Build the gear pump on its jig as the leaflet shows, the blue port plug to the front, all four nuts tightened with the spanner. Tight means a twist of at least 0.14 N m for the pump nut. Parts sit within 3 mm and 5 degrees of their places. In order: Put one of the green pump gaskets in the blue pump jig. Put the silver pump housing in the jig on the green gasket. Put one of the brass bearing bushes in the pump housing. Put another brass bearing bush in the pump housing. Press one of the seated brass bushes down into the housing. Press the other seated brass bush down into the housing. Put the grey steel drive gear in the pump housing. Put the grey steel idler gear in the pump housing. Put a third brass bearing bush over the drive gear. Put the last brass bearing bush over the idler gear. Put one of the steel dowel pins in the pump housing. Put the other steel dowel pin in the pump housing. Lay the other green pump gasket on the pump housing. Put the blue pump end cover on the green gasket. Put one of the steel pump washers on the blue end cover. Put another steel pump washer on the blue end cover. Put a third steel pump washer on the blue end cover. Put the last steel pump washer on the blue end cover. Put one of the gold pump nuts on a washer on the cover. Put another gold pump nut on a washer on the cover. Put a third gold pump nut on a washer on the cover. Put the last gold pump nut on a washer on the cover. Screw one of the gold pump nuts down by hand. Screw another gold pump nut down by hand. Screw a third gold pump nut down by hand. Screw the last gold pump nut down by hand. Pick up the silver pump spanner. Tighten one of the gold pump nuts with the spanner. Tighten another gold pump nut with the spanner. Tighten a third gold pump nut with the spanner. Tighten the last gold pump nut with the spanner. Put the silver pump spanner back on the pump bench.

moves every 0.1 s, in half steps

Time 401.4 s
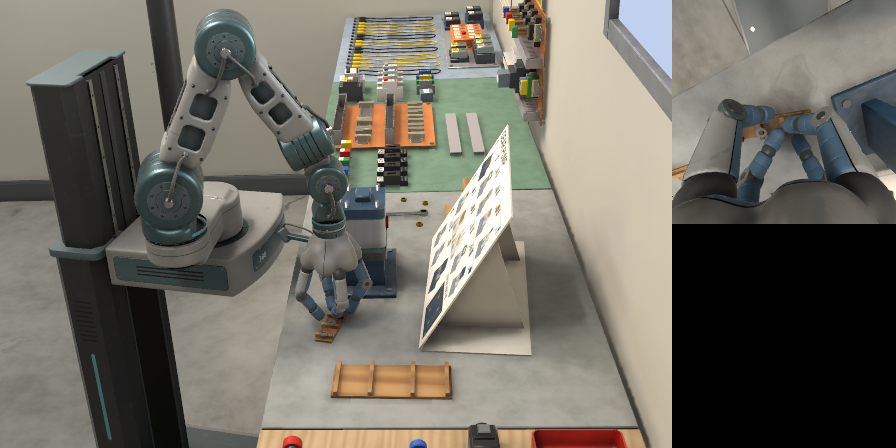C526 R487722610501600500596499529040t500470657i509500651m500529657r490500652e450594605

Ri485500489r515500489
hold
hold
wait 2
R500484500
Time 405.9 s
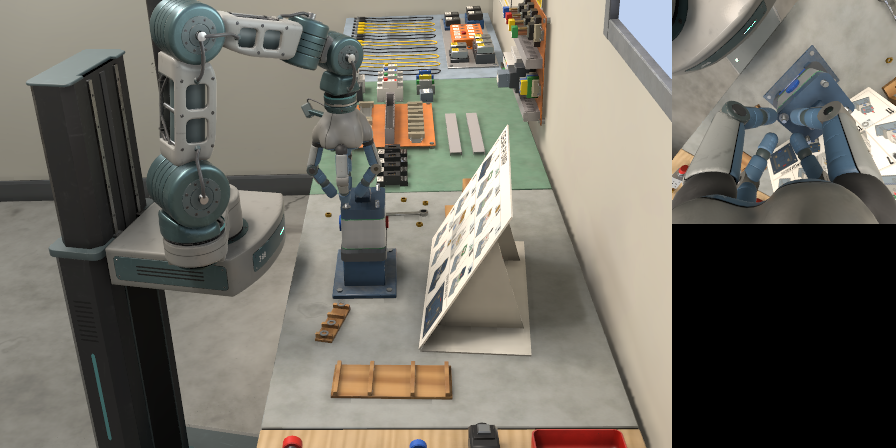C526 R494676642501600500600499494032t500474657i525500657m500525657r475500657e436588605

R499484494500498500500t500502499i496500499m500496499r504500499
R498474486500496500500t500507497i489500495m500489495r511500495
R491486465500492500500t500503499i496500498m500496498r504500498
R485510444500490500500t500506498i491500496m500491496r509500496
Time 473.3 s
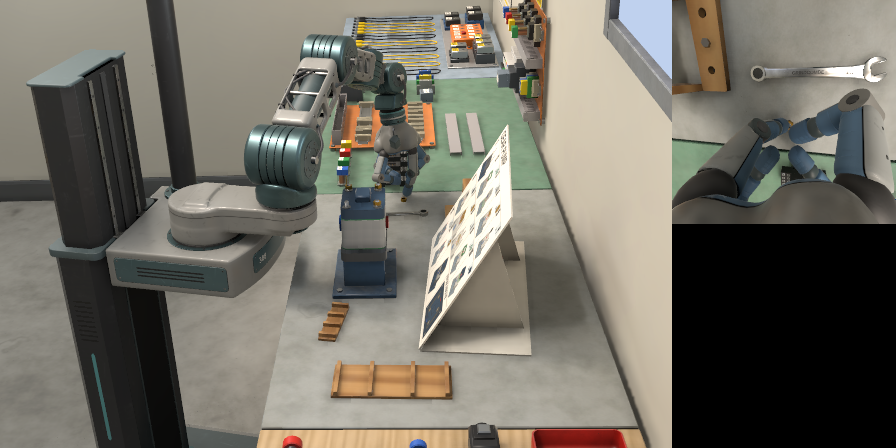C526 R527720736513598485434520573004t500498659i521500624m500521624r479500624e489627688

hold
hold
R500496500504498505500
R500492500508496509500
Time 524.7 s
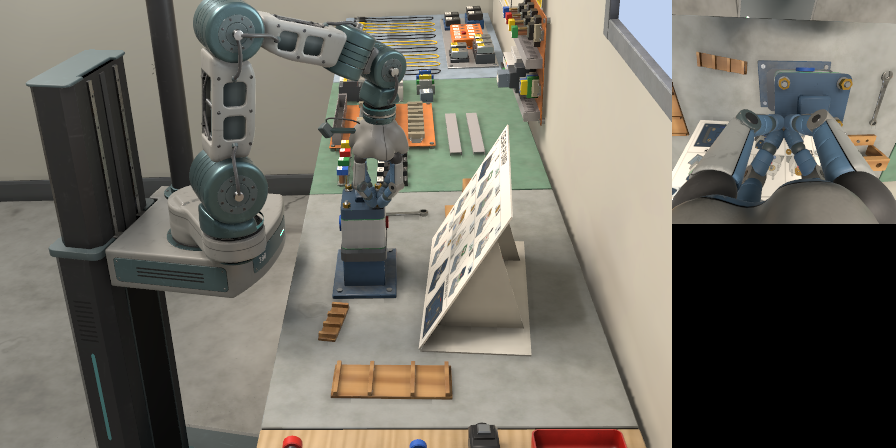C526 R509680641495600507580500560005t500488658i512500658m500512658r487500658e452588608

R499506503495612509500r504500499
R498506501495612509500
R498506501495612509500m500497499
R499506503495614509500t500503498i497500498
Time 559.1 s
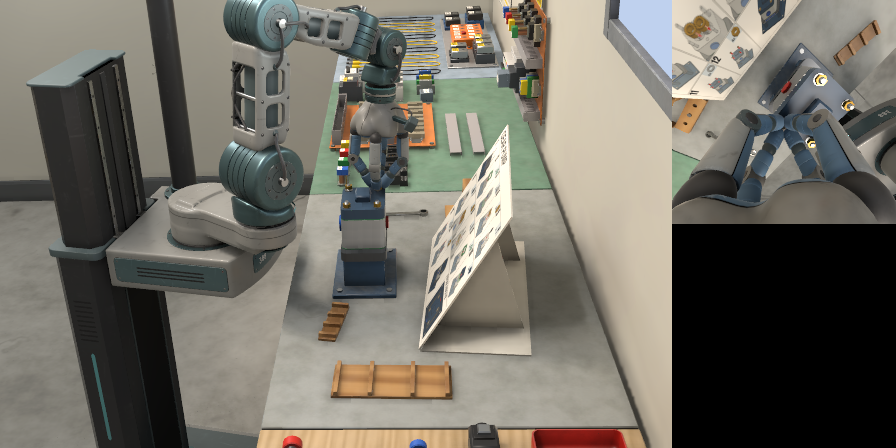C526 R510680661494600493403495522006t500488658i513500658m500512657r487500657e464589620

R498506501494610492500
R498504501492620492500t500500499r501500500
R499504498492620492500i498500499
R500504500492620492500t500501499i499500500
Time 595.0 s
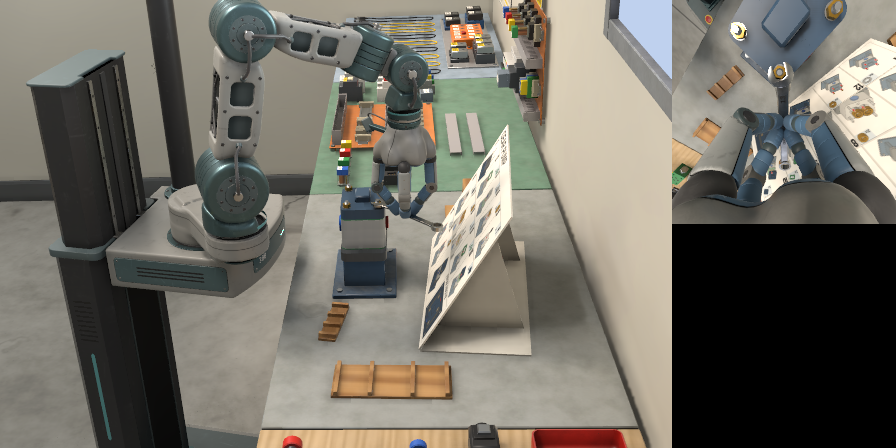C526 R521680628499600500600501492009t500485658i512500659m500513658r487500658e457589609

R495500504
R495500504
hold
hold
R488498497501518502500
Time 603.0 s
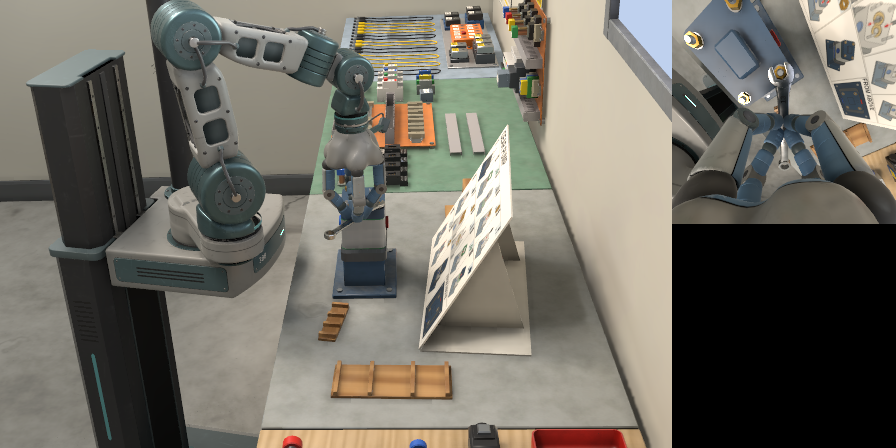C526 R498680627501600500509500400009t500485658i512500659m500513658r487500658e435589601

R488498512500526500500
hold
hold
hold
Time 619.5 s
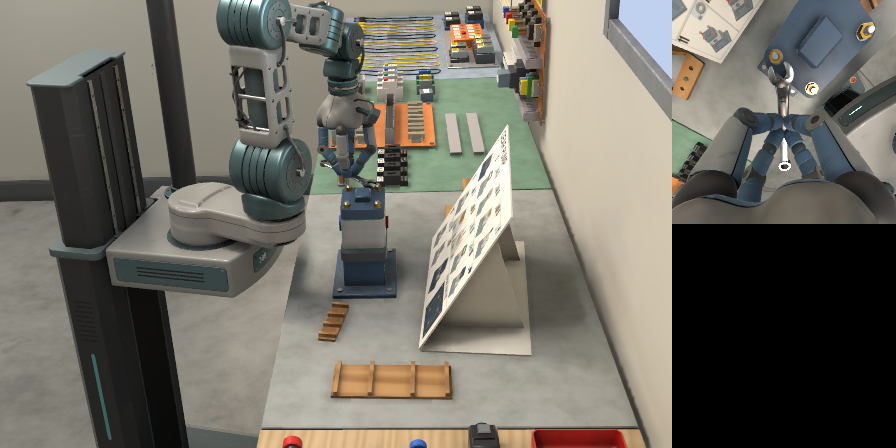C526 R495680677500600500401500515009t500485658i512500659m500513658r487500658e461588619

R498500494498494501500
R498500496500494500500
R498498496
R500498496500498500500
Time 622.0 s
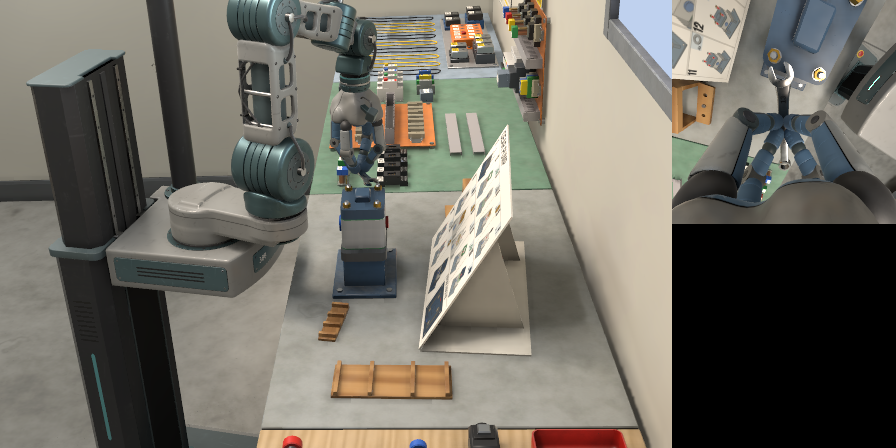C526 R501679681499600500411500547009t500485658i512500659m500513658r487500658e465588624

hold
hold
hold
hold
R500498500498496501500
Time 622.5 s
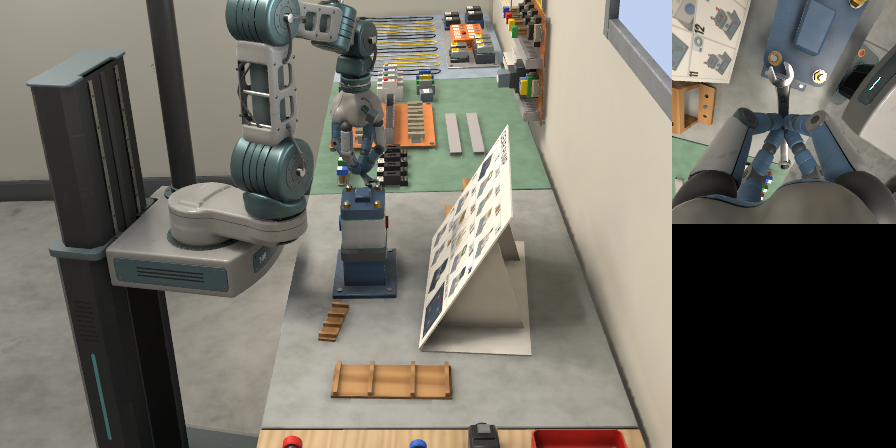C526 R501679680500600500412500547009t500485658i512500659m500513658r487500658e464588624

hold
R500498500499496498500
R499498498
R500498496500498500500
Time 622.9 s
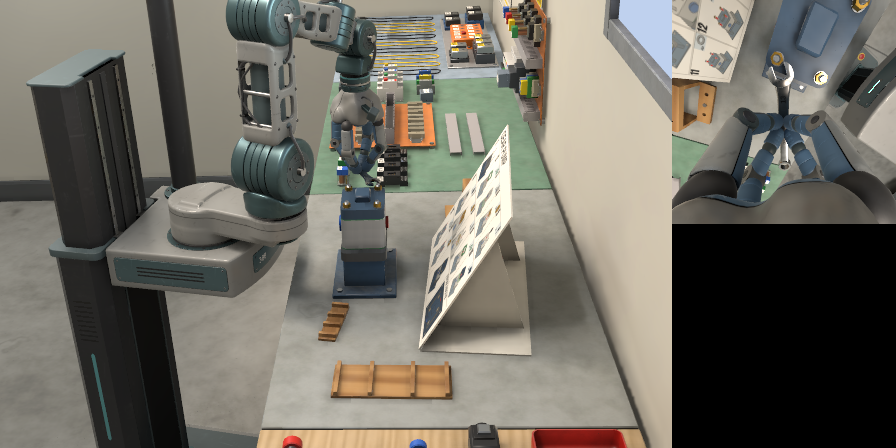C526 R501679680500600499410501544009t500485658i512500659m500513658r487500658e464588624

R503500492
R507500491
R505500491
R506500493
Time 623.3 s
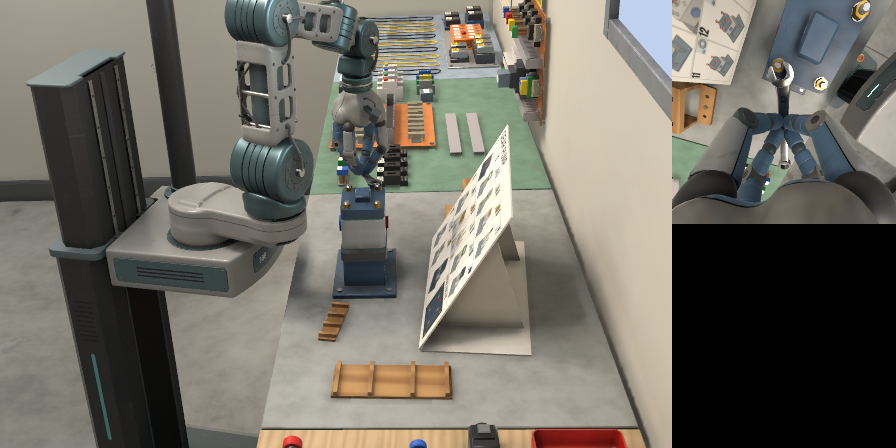C526 R502679678500600499410500544009t500485658i512500659m500513658r487500658e464588623

R506500493
R506498493
R504498494
hold
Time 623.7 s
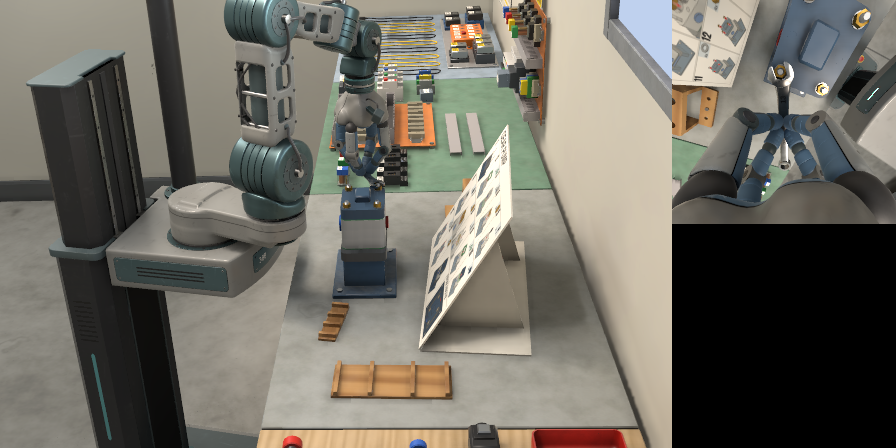C526 R503679677500600499410500544009t500485658i512500659m500513658r487500658e464588623

hold
hold
R512500502500518500500
R522500506500536500500
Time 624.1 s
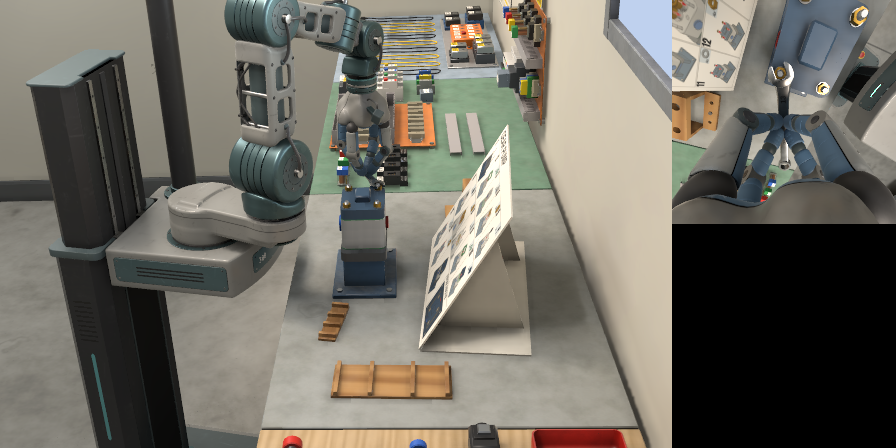C526 R505679677500600499414500552009t500485658i512500659m500513658r487500658e464588623

R527500508500544500500
R528500503500546500500
R527498502499546498500
R528500499499544498500
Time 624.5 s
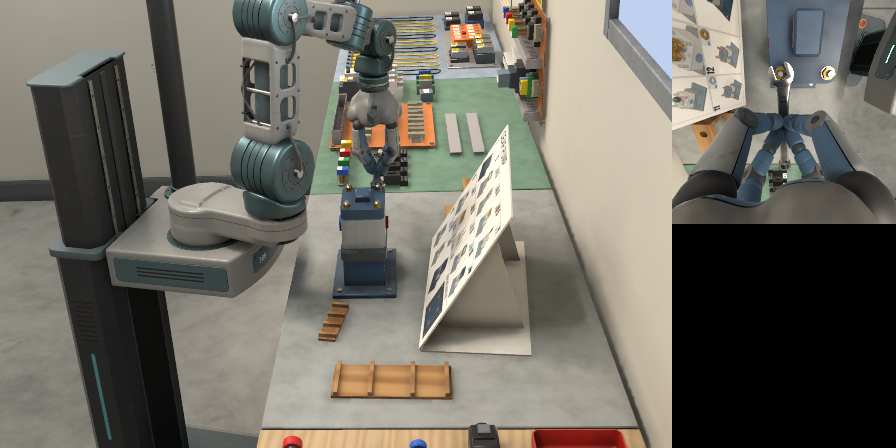C526 R511679678500600499436501577009t500485658i512500659m500513658r487500658e467588627

R527500497500544500500
R526500495500544500500
R527500491500544500500
R525498492501540497500
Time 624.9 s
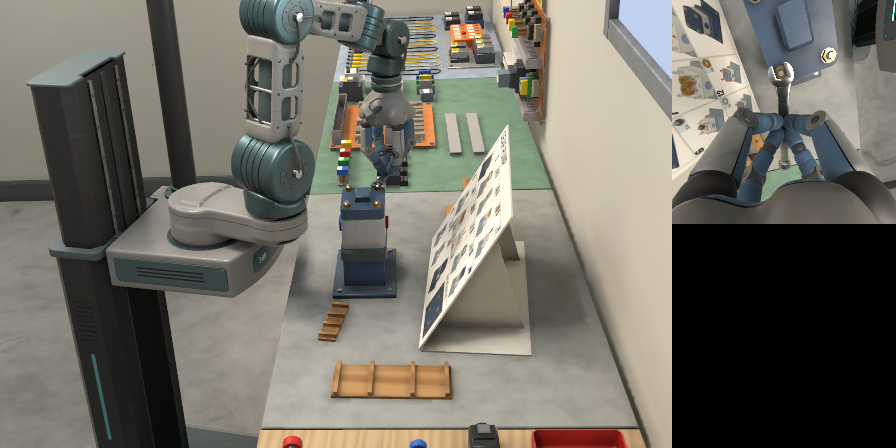C526 R517679677499600499465501594009t500485658i512500659m500513658r487500658e470589629

R515498494501526497500
R506500498500510500500
R500500500
hold
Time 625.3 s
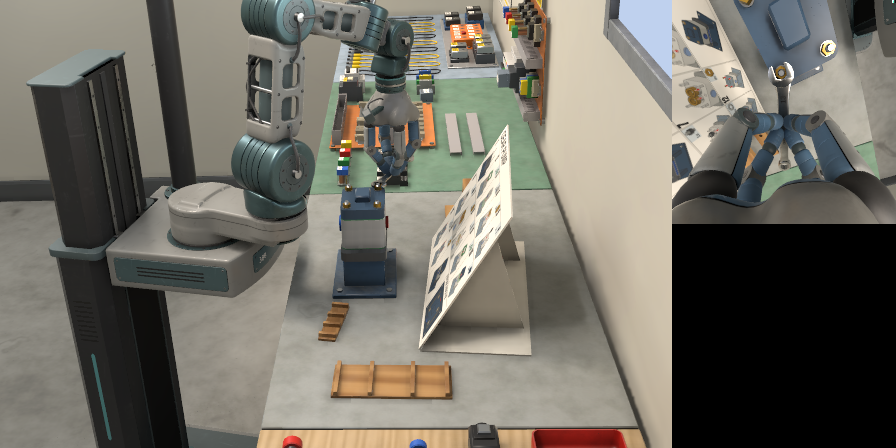C526 R518679676500600499473501596009t500485658i512500659m500513658r487500658e470589629

hold
hold
R510500493500520500500
R522500486500540500500
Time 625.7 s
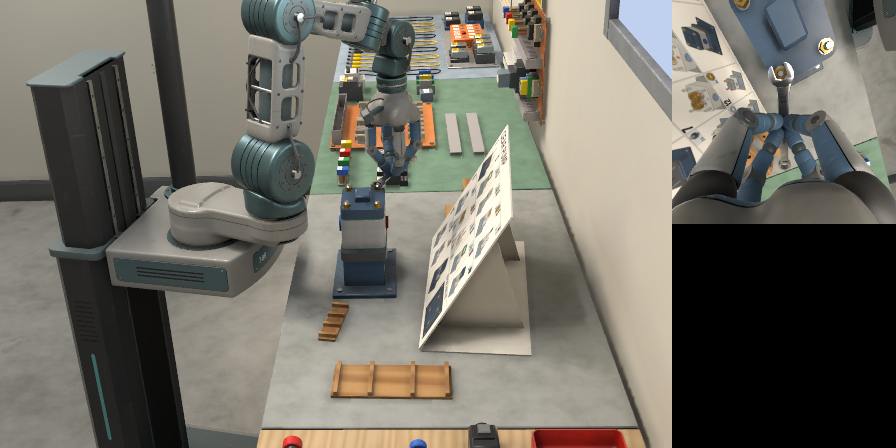C526 R519679675500600499482501598009t500485658i512500659m500513658r487500658e470589629

R525500483500548500500
R524498481500548500500
R521498478499548498500
R518500475499548498500
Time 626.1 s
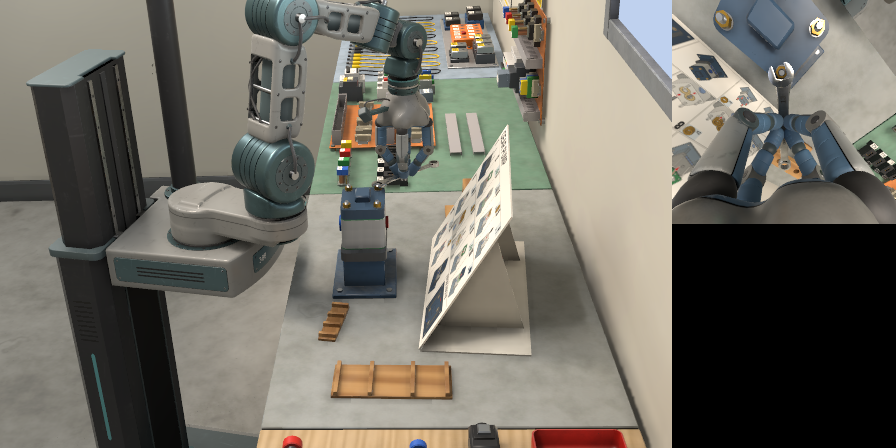C526 R524679671500600499518501598009t500485658i512500659m500513658r487500658e472589629

R515500474500548500500
R515498474500548500500
R512498473500548500500
R509500475499544498500
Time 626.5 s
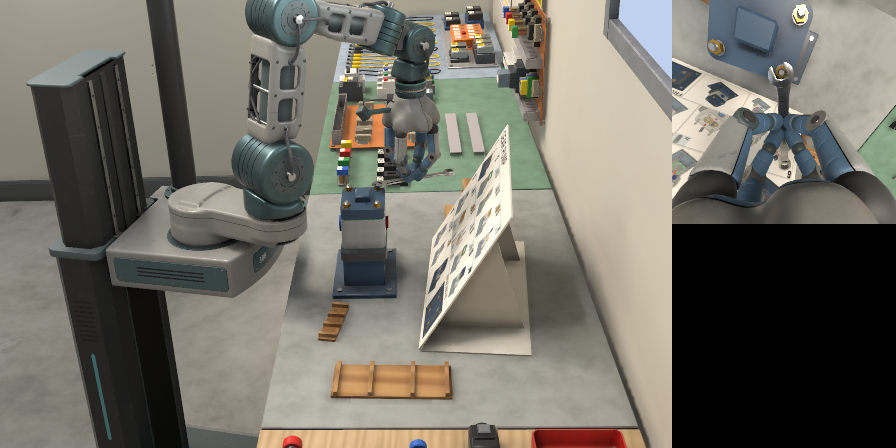C526 R527679665499600499552501586009t500485658i512500659m500513658r487500658e472589628

R506500482499528498500
R502498495500510500500
R500500500
hold
hold
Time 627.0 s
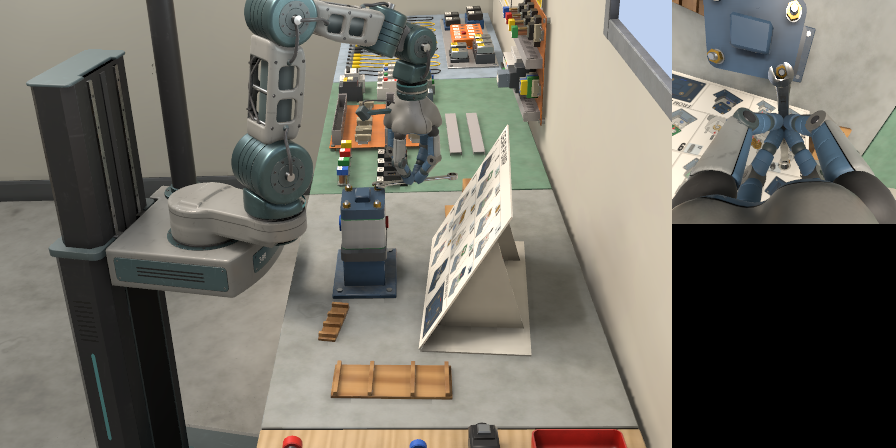C526 R528679664500600499559501581009t500485658i512500659m500513658r487500658e471589627

hold
R501498493500510500500
R502498488500520500500
R502500484500526500500
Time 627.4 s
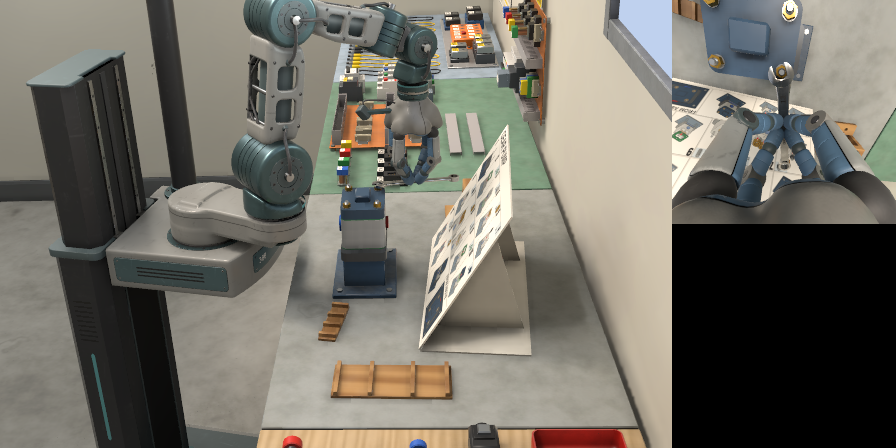C526 R528679662500600499566501575009t500485658i512500659m500513658r487500658e471589627

R502500484500524500500
R501500491500514500500
hold
hold
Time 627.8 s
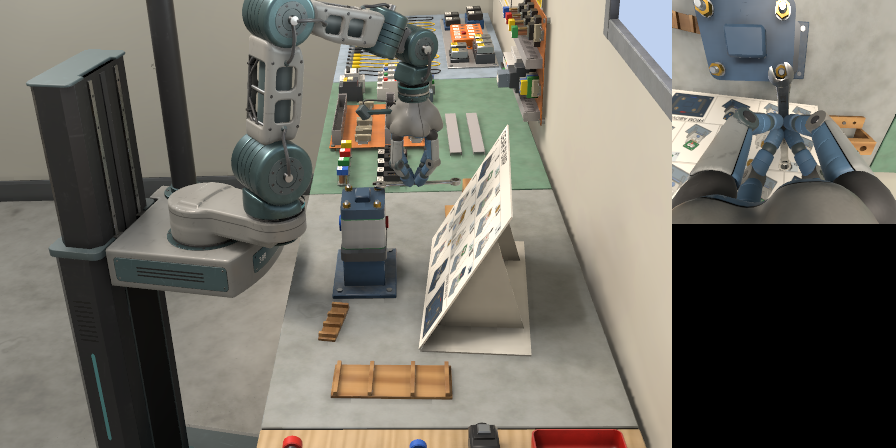C526 R528679661500600499573501569009t500485658i512500659m500513658r487500658e470589626

R507500506500494500500
R515498511500490500500
R525498513500490500500
R529498516500490500500
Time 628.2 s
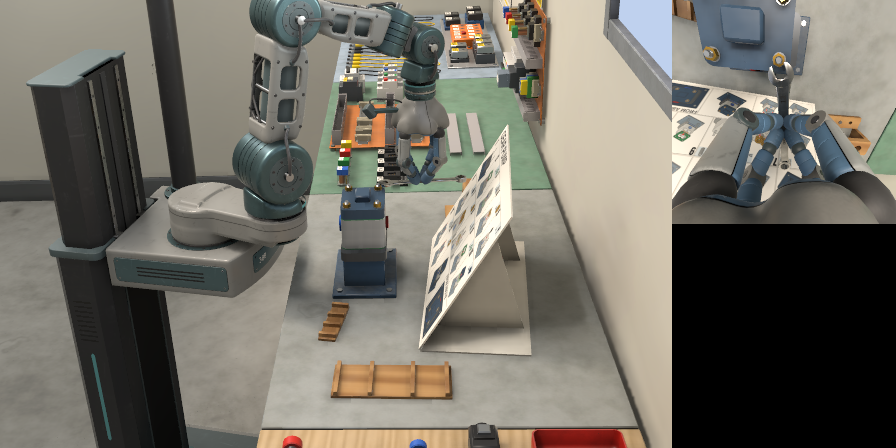C526 R532679663499600499568501573009t500485658i512500659m500513658r487500658e473589628

R515498526500476500500
R499498538500460500500
R485500546499446498500
R479500548502438499500
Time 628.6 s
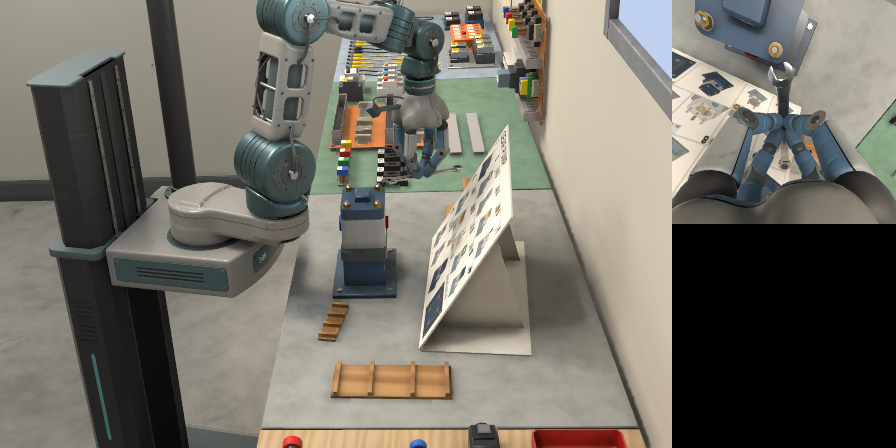C526 R531679671500600499541501591009t500485658i512500659m500513658r487500658e476590632

R472500547502434499500
R466500543500434500500
R459498537500434500500
R455500532501434502500
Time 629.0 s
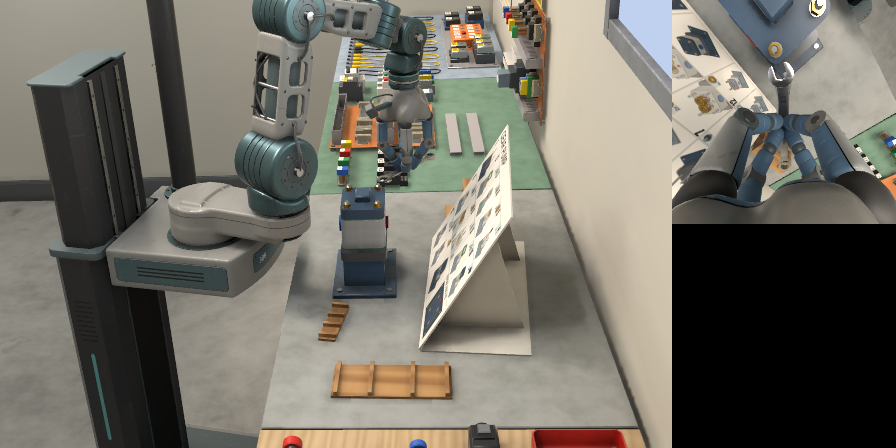C526 R523679680500600499493501600009t500485658i512500659m500513658r487500658e474589634

R452500525501434502500
R450500519500436500500
R447498514500436500500
R446498510499434503500
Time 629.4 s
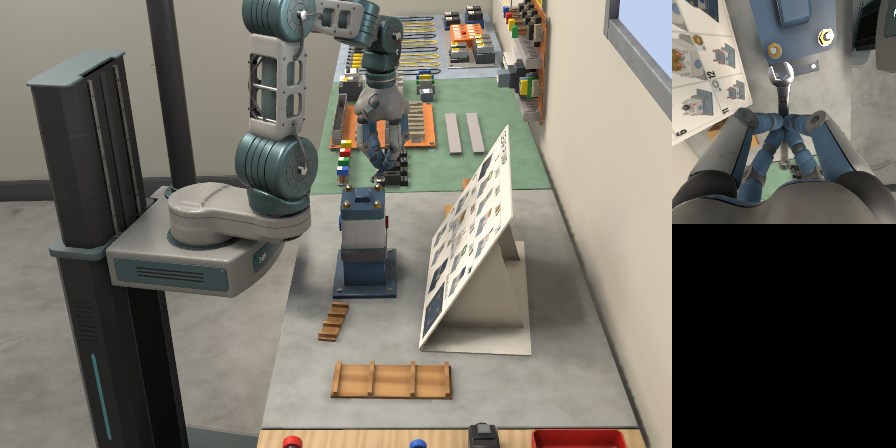C526 R512679684500600499447501585009t500485658i512500659m500513658r487500658e470589632

R446500501499434503500
R446500495501434502500
R448500485500436500500
R451500482500438500500
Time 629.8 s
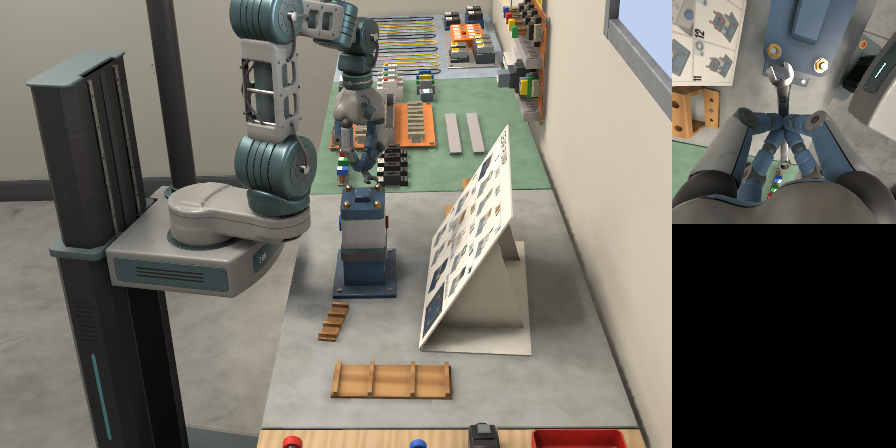C526 R501679682500600499413501550009t500485658i512500659m500513658r487500658e466588627

R462500482501448502500
R472500481501458502500
R488500483498474501500
R501500487498488501500
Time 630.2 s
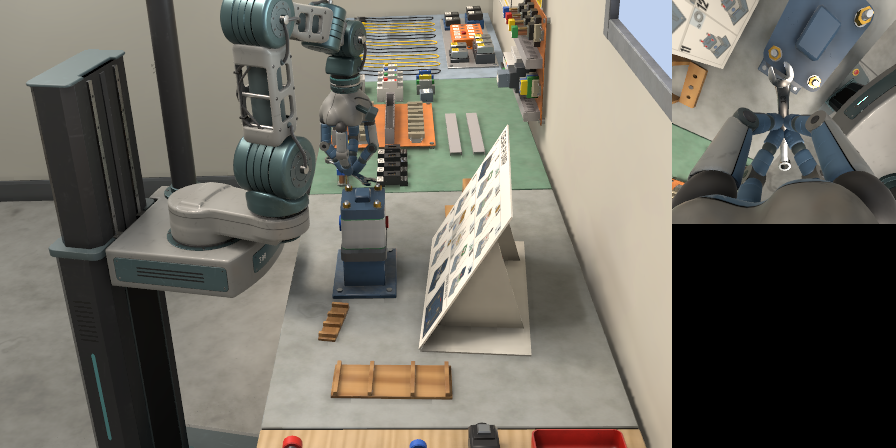C526 R496679679500600499403500525009t500485658i512500659m500513658r487500658e462588621

R503500492
hold
R500500500500500500500
R500500500
hold
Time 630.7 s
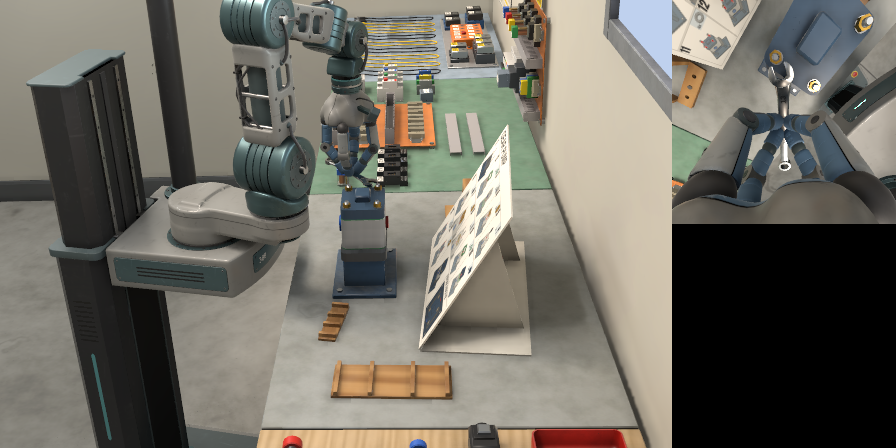C526 R497679678500600499403500524009t500485658i512500659m500513658r487500658e462588621

R496498506500502500500
R493496514502504499500
R500498515502512499500
R509500511500518500500
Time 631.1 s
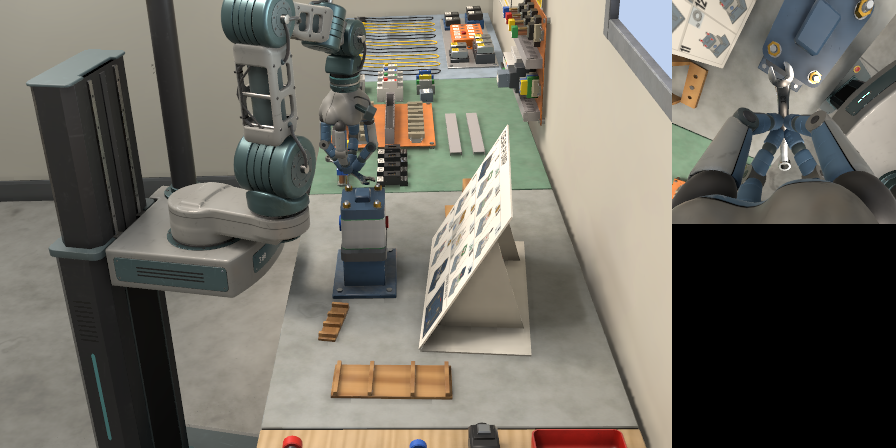C526 R496679680500600500405500530009t500485658i512500659m500513658r487500658e463588621

R516500506500520500500
R517500504500518500500
R514500496500512500500
R509500492
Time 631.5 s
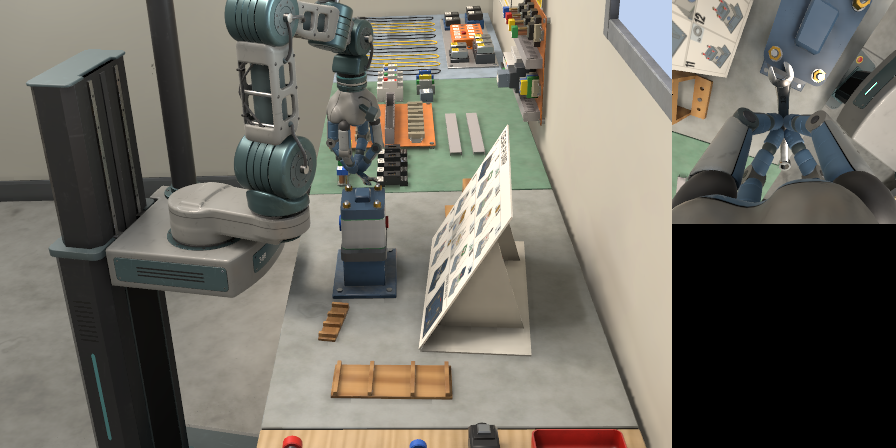C526 R499679680500600499408500540009t500485658i512500659m500513658r487500658e464588624

R506500493
hold
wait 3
R500500500
R501500497
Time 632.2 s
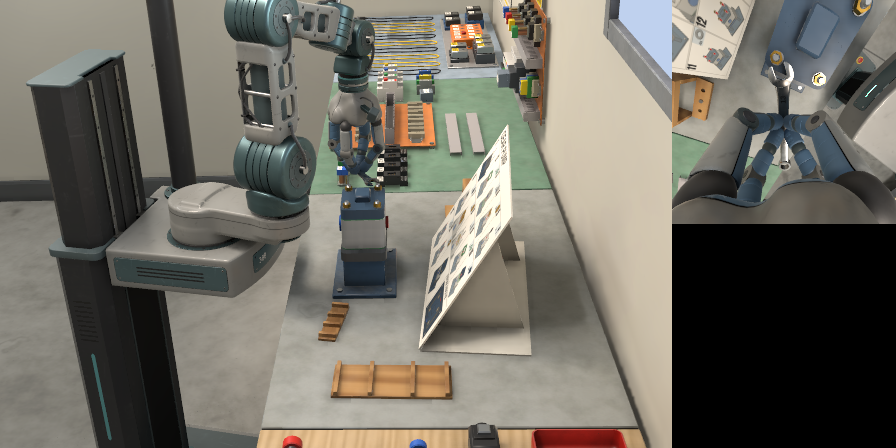C526 R500679680500600499408500540009t500485658i512500659m500513658r487500658e464588624

R504500494
R506500493
R506500493
R506500493
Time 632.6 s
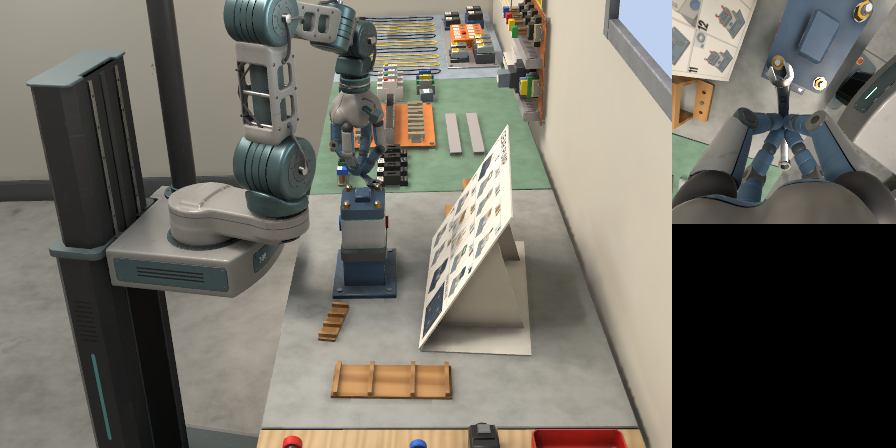C526 R501679679500600499408500540009t500485658i512500659m500513658r487500658e464588623

R506500493
R506500493
R507498491
hold
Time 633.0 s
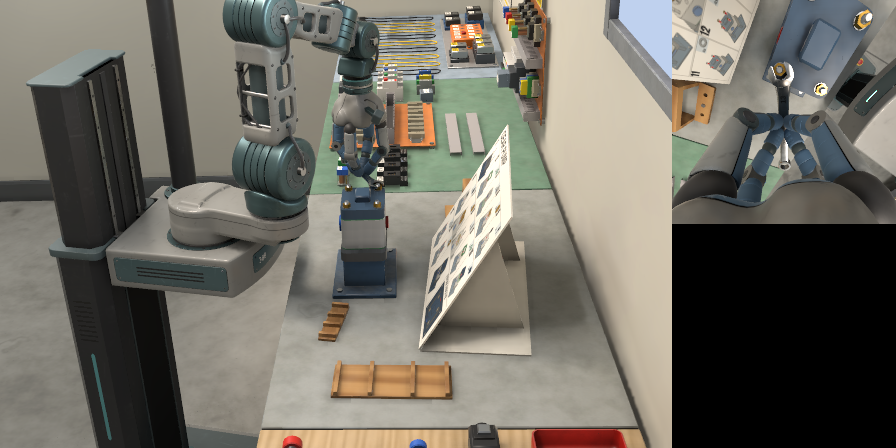C526 R502679677500600499408500540009t500485658i512500659m500513658r487500658e463588623

hold
R500500500
hold
hold
R511500504500518500500
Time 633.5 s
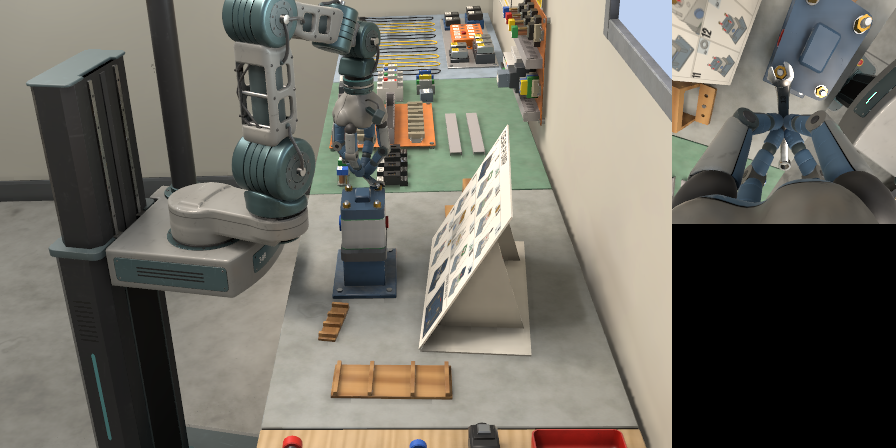C526 R503679677500600499409500541009t500485658i512500659m500513658r487500658e463588622

R520500507502538499500
R527500506500544500500
R528500503500544500500
R529500501500546500500
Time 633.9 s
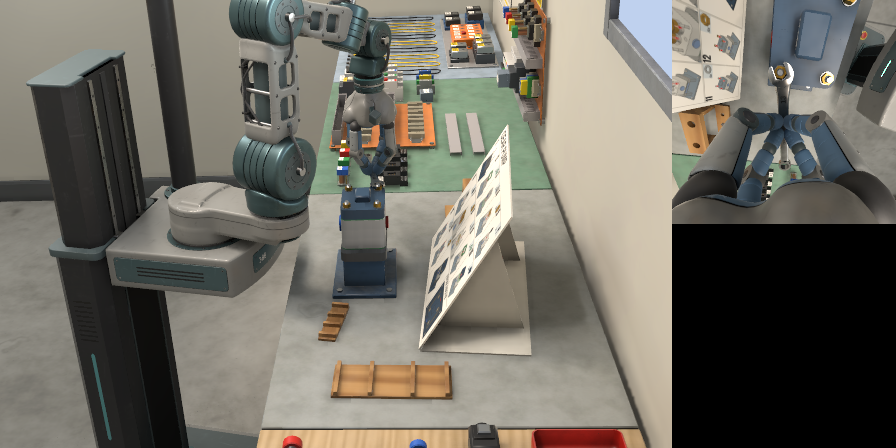C526 R508679678500600500427500568009t500485658i512500659m500513658r487500658e466588626

R528498499500546500500
R527500497500544500500
R528500494500544500500
R527500493499546498500
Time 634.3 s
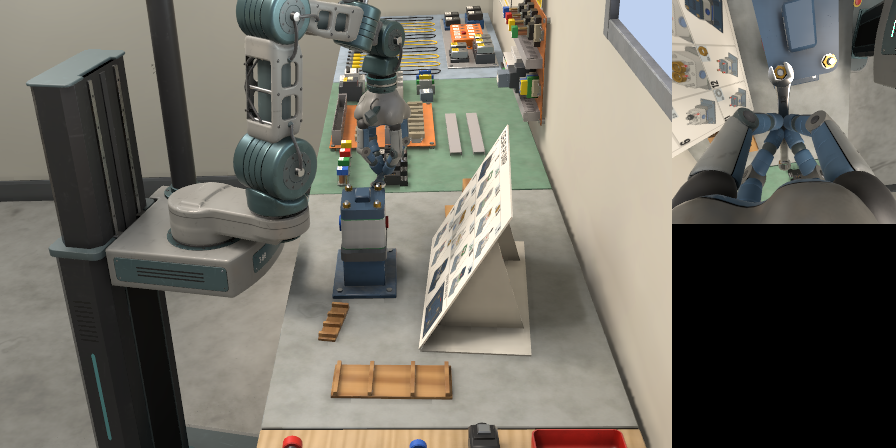C526 R514679678499600500454500589009t500485658i512500659m500513658r487500658e468588628

R525500492499542498500
R515498494500526500500
hold
hold
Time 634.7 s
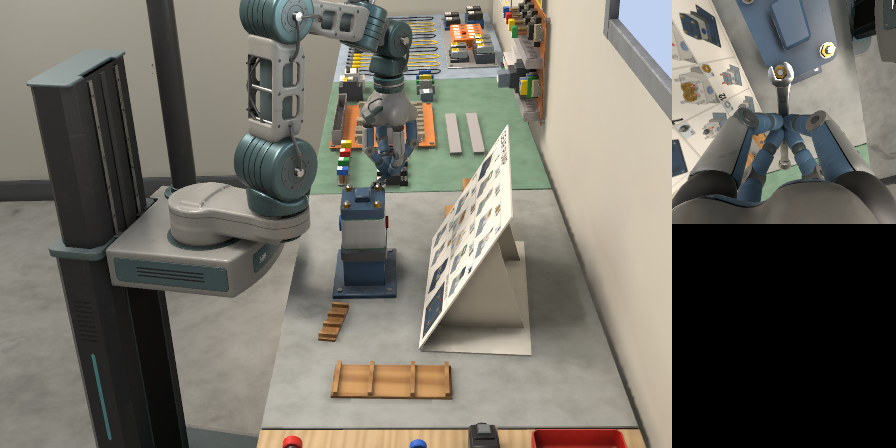C526 R517679677499600500468500595009t500485658i512500659m500513658r487500658e469588629

R499500498
R501500497500502500500
R510500493500518500500
R519500488500534500500e509504496
R522500484500540500500
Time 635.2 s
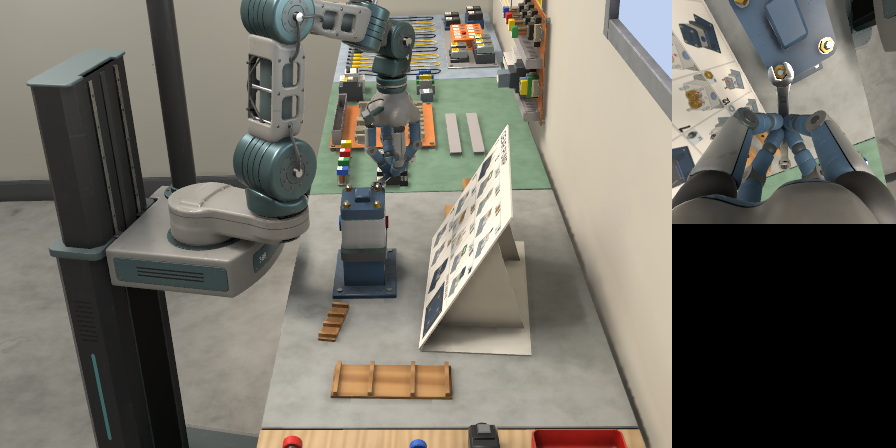C526 R519679676499600500480500598009t500485658i512500659m500513658r487500658e470589629

R521498482499540498500
R520500481500542500500
R519500479500542500500
R517500478500542500500
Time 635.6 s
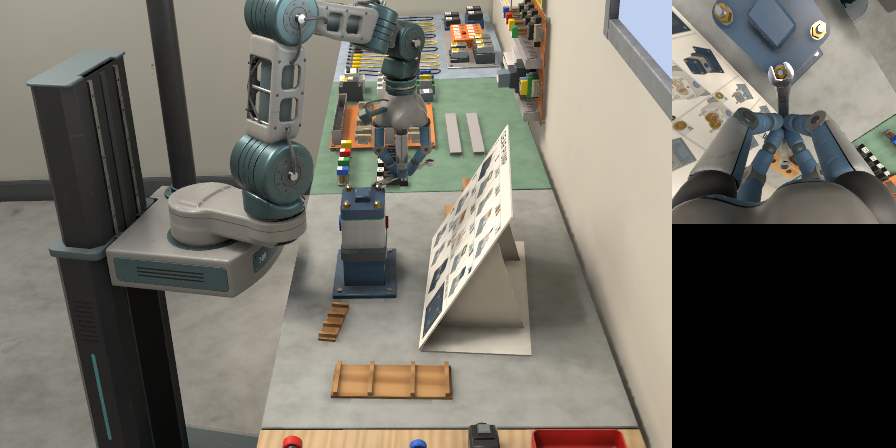C526 R523679672500600501510499599009t500485658i512500659m500513658r487500658e472589629

R515500478500540500500
R509500485500524500500
hold
R501500497497502499500
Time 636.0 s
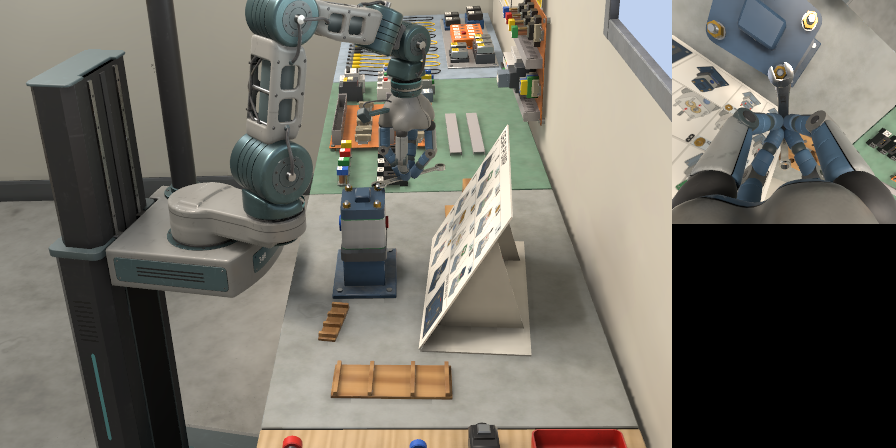C526 R525679670499600501528499596009t500485658i512500659m500513658r487500658e472589628

hold
R501500497500502500500
hold
hold
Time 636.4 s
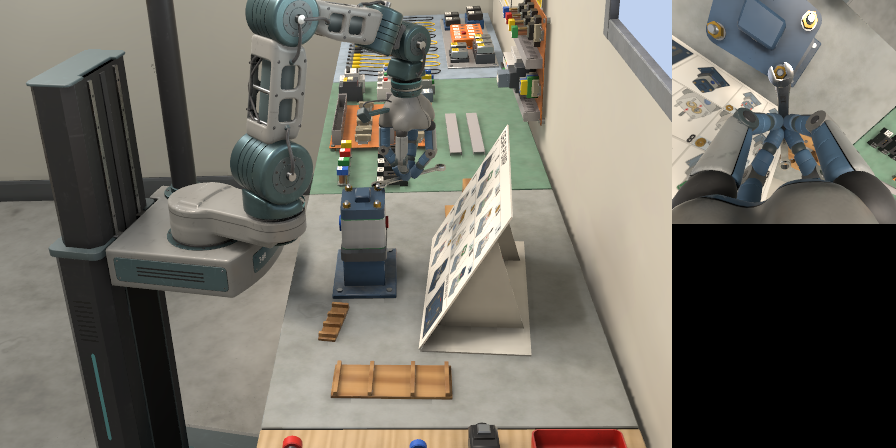C526 R525679670499600500528500596009t500485658i512500659m500513658r487500658e472589628

R496498502499492498500
R497498508499486498500
R504500514500488500500
R513498520500492500500
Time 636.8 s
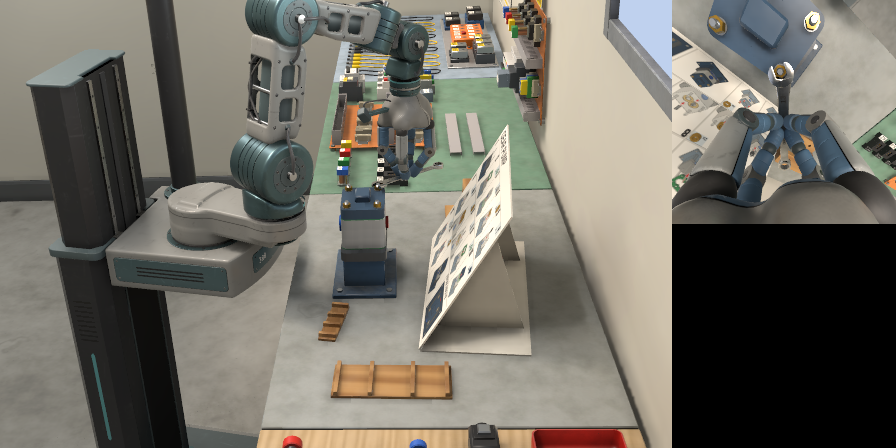C526 R525679671500600500522500598009t500485658i512500659m500513658r487500658e472589629

R518494523
R516488522500494500500
R502474514500484500500
R482458510500474500500
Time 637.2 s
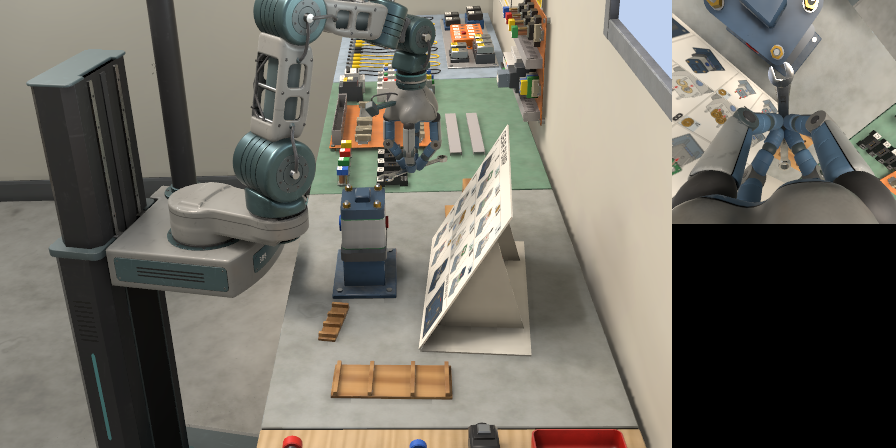C526 R528677676500600500516500599009t500485658i512500659m500513658r487500658e474590632

R455454513500458500500
R434462519500446500500
R421480525500438500500
R418494527500436500500
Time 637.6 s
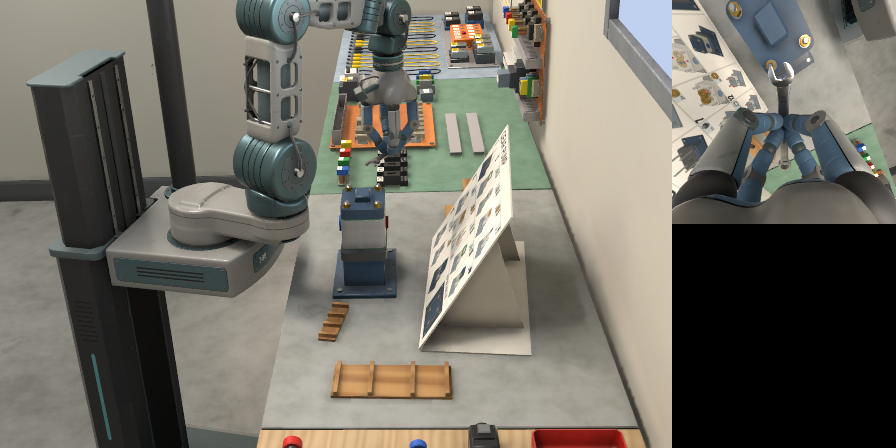C526 R515669679500600500479500598009t500485658i512500659m500513658r487500658e467588627

R417506525500434500500
R417514525500436500500
R423520522499442503500
R433524520499452503500
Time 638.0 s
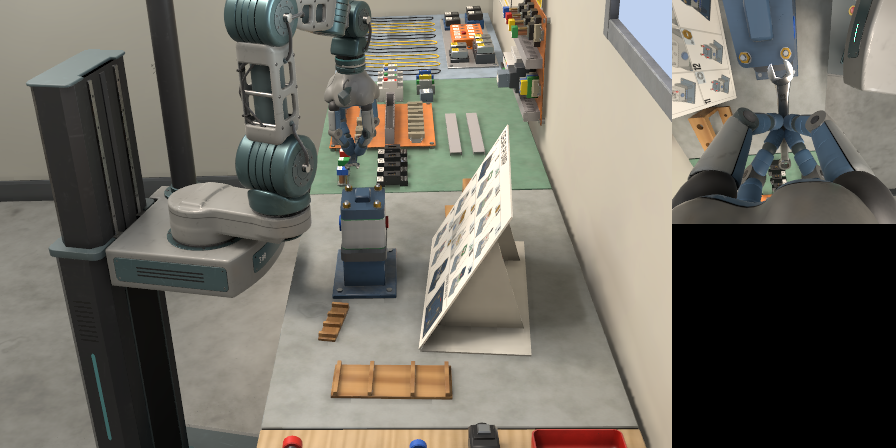C526 R497672685501600500437501577009t500485658i512500659m500513658r487500658e464588623

R448526516501464502500
R465526511501476502500
R485524496500488500500
R502520484500496500500
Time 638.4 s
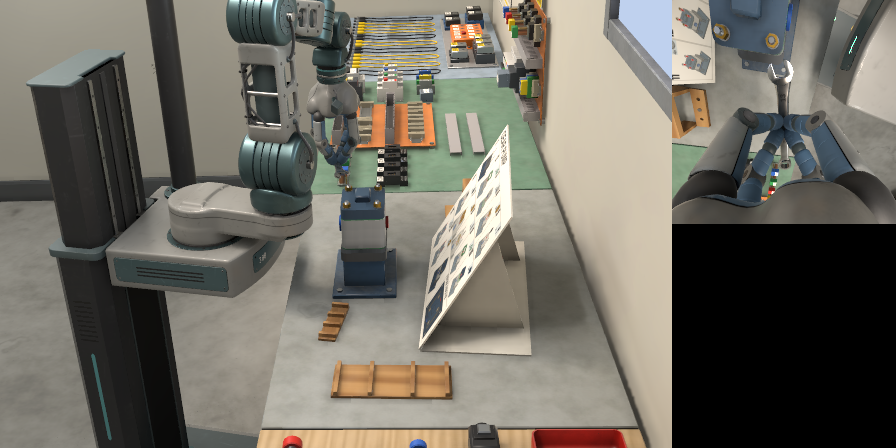C526 R489677686500600500423501563009t500485658i512500659m500513658r487500658e464588623

R508514479
R507508482
R504502489
hold
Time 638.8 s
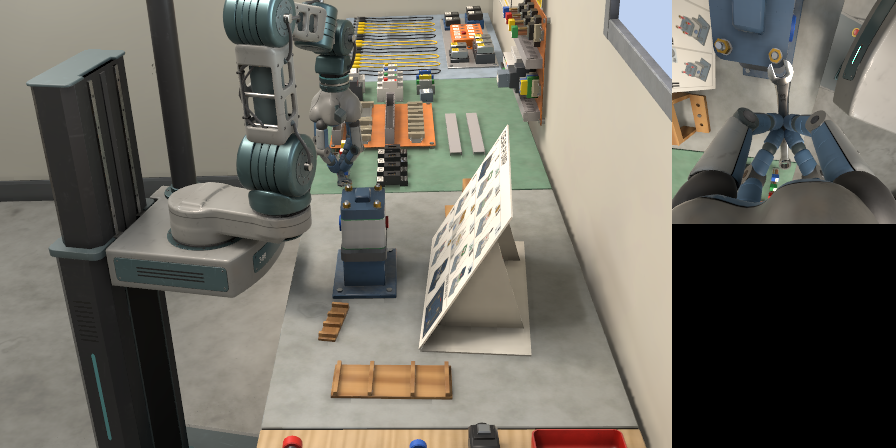C526 R491679683500600500423500563009t500485658i512500659m500513658r487500658e463588622

hold
hold
hold
R503498501
R504498500499502503500
